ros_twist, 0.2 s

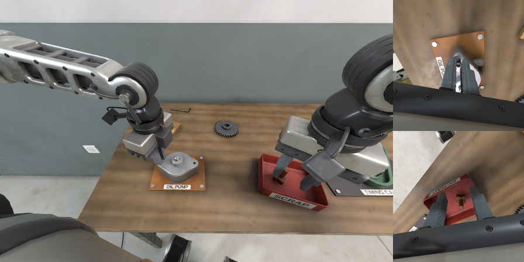R 306 -114 951, 0 0 -100, 26 96 0, 40. L 291 191 897, 0 0 -100, 100 -7 0, 9. Base. Head 19 44. Camera 118 26 1210, 68 23 -70, 32 -95 0

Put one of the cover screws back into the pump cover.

right_twist: {linear: {x: 0.000, y: 0.000, z: 0.000}, angular: {x: 0.00, y: 0.00, z: 0.00}}
right_gripper: {position: 0.040}
left_twist: {linear: {x: -0.001, y: 0.005, z: -0.023}, angular: {x: 0.00, y: 0.00, z: 0.00}}
left_gripper: {position: 0.000}
cmd_vel: {linear: {x: 0.000, y: 0.000}, angular: {z: 0.00}}
head: {pan: 0.00, tilt: 0.00}
